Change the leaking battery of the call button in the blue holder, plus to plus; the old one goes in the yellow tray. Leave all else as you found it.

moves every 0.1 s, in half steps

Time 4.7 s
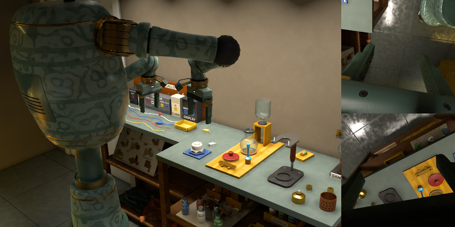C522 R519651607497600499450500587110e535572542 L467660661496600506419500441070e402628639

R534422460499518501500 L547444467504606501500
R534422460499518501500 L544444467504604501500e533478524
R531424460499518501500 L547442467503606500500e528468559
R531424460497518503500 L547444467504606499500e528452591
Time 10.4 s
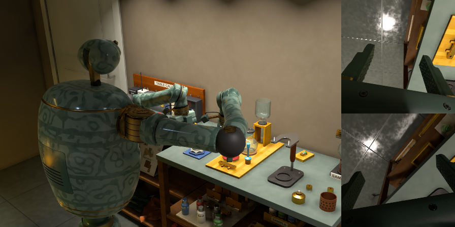C522 R540683583493600499485500599110e535635512 L506692632513598484577500564070e439660676

R499542499e504544501 L499540499e508538514
R500540500e504544501 L500540500e508538514
R499538499e504544501 L500540500e508538514
R499536499e504542501 L499536499e508534517
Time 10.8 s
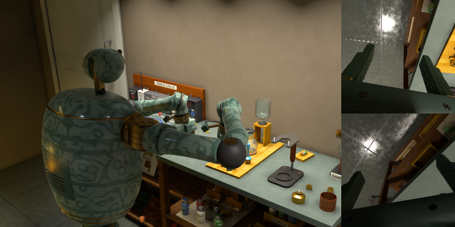C522 R540692583493600499485500599110e536645512 L506701632513598484577500564070e441668679

R499534499e506542503 L499532499e510532518
R499526501e506538503 L499526501e511526517
R500520500e504528501 L497520500e508518514
R499512499e501518501 L499512499e504506510
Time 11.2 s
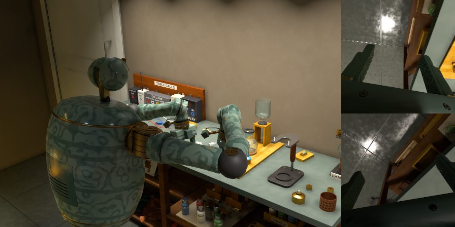C522 R540698583493600499485500599110e537653512 L505707632513598484577500564070e444674683

R497506497 L499506499e500500506
L499502499
hold
hold
hold
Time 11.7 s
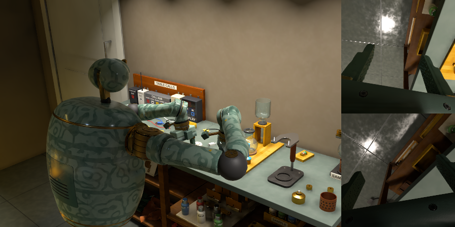C522 R540698583493600499485500599110e536654511 L505708631513598484577500564070e444674683

B502501500
B504502501
B507503502
B510503502
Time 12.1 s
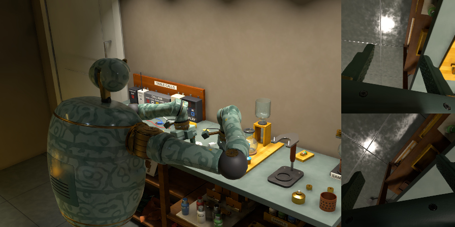C522 R540698585493600499485500599110e537654514 L506708633513598484576500565070e444674685

B513504502
B516506503
B518507504
B520508504
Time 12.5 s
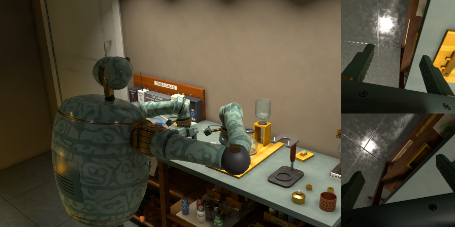C522 R543698592493600499484500599110e541654521 L508708640513598484576500565070e446674692

B522508504
B523509504
B524509505
B526510505
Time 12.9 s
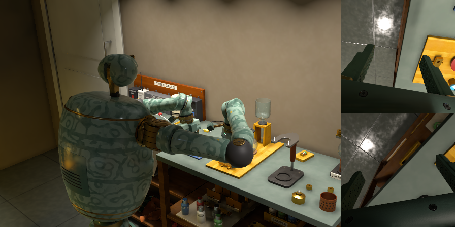C522 R547699604493600499483500599110e545654532 L511708651513598484575500566070e449674702

B527510506
B527510506
B527510505
B527510505
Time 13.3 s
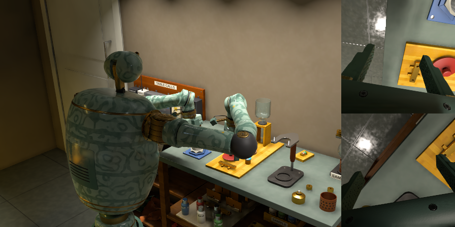C522 R551699618493600499481500598110e551654546 L515708665514598485574500567070e451674714

B526510505
B525510505
B524509505
B523509505
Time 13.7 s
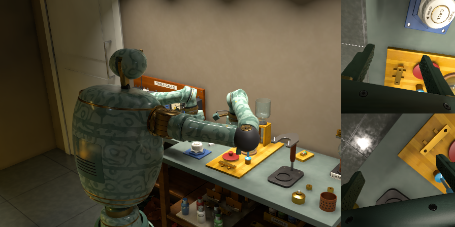C522 R555698631493600499480500598110e556654559 L518708677514598485573500569070e454674725

B521508504
B519507503
B516506503
B514505503
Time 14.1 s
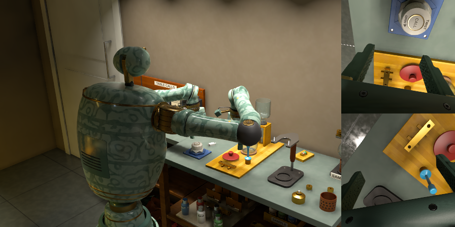C522 R558699641493600499479500598110e560654569 L521708687514598485572500569070e456674734

B511504503
B509504502
B506503501
hold
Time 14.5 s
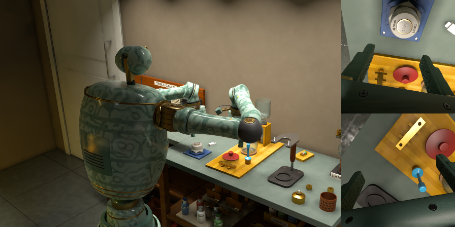C522 R559699646493600499478500598110e561654574 L522708691514598485572500570070e456674738

hold
hold
hold
hold
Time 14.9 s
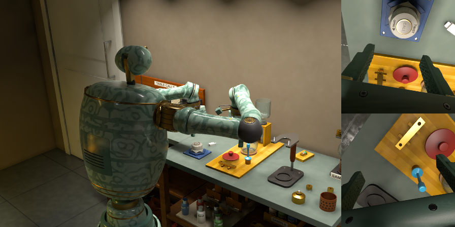C522 R559699645493600499478500598110e561654574 L522708691514598485572500570070e456674738

L497512503503506503500
L494526506507512507500
L492542511514518511500
L492552514518522513500
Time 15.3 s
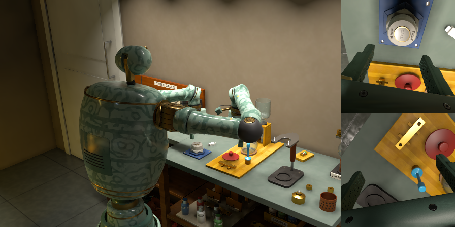C522 R559699645493600499478500598110e561654574 L521713693508599489577500564070e457675737

L492558514517524511500
L492556511516520510500
L493544507511512506500
L497530503
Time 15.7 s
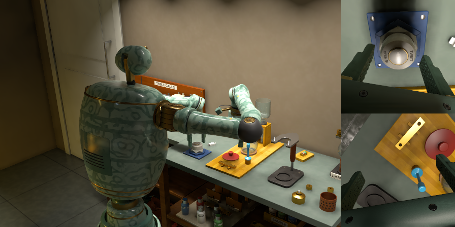C522 R559699646493600499478500598110e561654574 L519725695500600500585500552070e458679733

L500522500
L500516500
hold
hold
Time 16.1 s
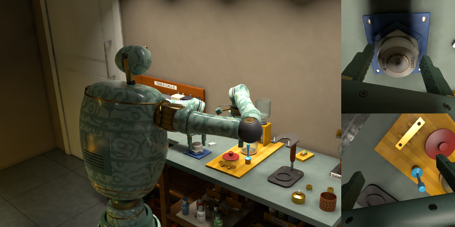C522 R559699646493600499478500598110e561654574 L519729695500600500585500552070e458681732

hold
L499498499500500500460
L499500499500500500460
L499500499500500500460
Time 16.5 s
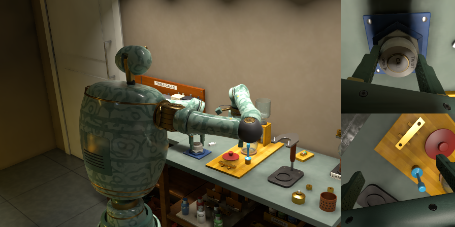C522 R559699645493600499478500598110e561654574 L519729695500600500585500552053e458681732

L499500499500500500490
L499500499500500500490
L499500499500500500490
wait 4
R497500506500506503460 L500504500500484500500
R496502513499514507460 L500508500500464500500
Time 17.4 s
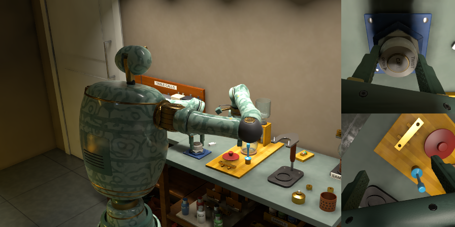C522 R559699646491600499481500598081e562654575 L519729695500600500581500558053e458681732

R494506520499524510460 L500510500500430500500
R494508525499530513460 L499510501500402500500
R493506530500532514467 L499508501500388500500
R493506530501532516500 L497508500500384500500
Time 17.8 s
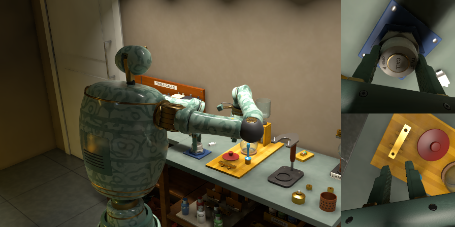C522 R557700652481598501503500600023e564656579 L519729695500600500524500597053e459677734

R493506530501532516500 L497508500500386500500
R493506530503532514500 L497508500500388500500
R494506531504532513500 L497508500500388500500
R494506531506532514500 L497508500500386500500e503486503
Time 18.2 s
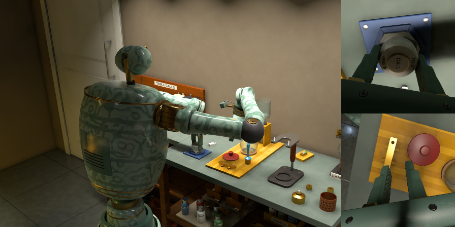C522 R556702659472596508527500596023e565658582 L519729695500600500445500583053e459672735

R494504531506532514500 L497508500501386501500e503486503
R494506531506532514500 L497508500501388501500
R494506531507532513500 L497508500500388500500
R494506531508532511500 L497508500501388501500
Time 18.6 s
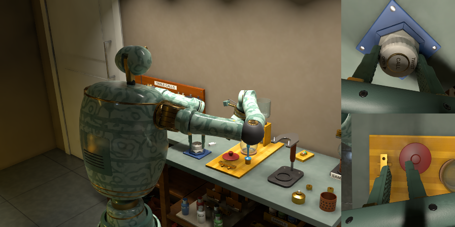C522 R555703665465592519549500587023e565660583 L519728695501600500401501516053e460667736

R496506533508532511500 L497508500501386501500
R497504531508530511500 L497508500501388501500
R497504525508526508500 L497510500501386501500
R499502518507520507500 L499510501501386501500
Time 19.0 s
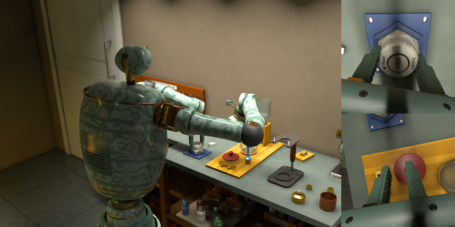C522 R554704671464587532566500575023e565661582 L519728695501600500422501437053e461661736

R499500510 L499510501501388501500
L499510501501388501500
L499510501501388501500
L499510501501388501500
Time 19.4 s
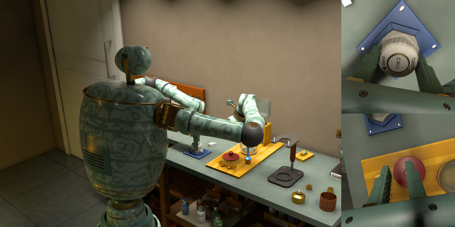C522 R553704672463587534568500573023e565662582 L519728695501600500493500400053e462654735

L499510501500386500500
L499510501500386500500
L499510501501388501500
L499510504500388500500
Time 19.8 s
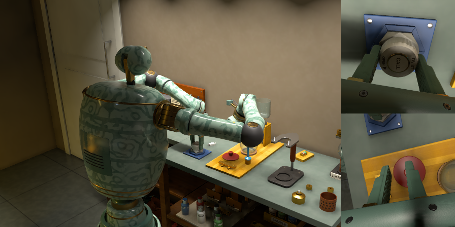C522 R553704672463587534568500573023e565662582 L519728695501600500569500428053e464648733

L499510504500388500500
L499510504500392500500
L499506504500418500500
L499502504500446500510
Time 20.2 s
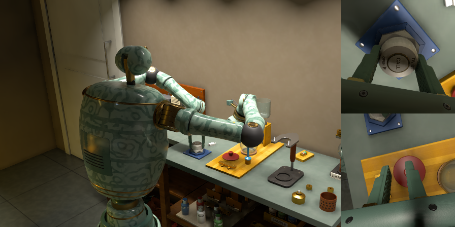C522 R554704672463587534568500573023e565662582 L519728695500600500599500487053e465641730

L499502504500472500500
L499500501
hold
hold
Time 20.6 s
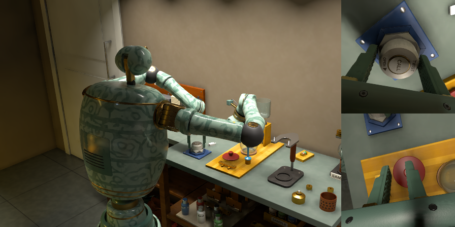C522 R554704672463587534568500573023e565662582 L519728695500600500600500495063e465640730

hold
R500500500
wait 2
L500500500500544500500
L500500500499588501500
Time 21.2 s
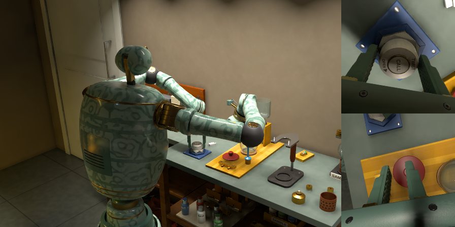C522 R554704672463587534568500573023e565662582 L519728695500600500596500473063e465641730

L499500499499606501500
L499500499500608500500
L499498499500608500500
L500498500500606500500e496526507
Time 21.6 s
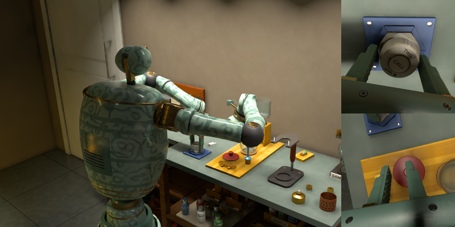C522 R554704672463587534568500573023e565662582 L519728695500600500548500412063e463649734

L500500500500606500500
L499500499500606500500
L499500499500606500500
L500500500500608500500
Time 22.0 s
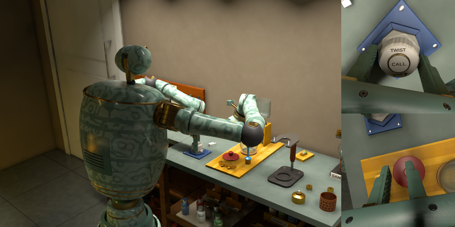C522 R554704672463587534568501573023e565661582 L519728695500600500471500404063e462655735

L499500499500608500500
L499500499500606500500
L500500500500606500500
L500500500500606500500
